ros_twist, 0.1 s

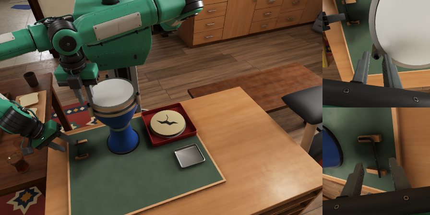R 498 -259 70, -4 51 -86, 8 -86 -51, 43. L 539 -119 307, 0 0 -100, 19 98 0, 22. Base. Camera 1113 7 753, -72 14 -68, 23 97 -4

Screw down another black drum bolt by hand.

right_twist: {linear: {x: 0.000, y: 0.000, z: 0.000}, angular: {x: 0.00, y: 0.00, z: 0.00}}
right_gripper: {position: 0.043}
left_twist: {linear: {x: 0.001, y: -0.003, z: -0.009}, angular: {x: 0.00, y: 0.02, z: 1.93}}
left_gripper: {position: 0.022}
cmd_vel: {linear: {x: 0.000, y: 0.000}, angular: {z: 0.00}}
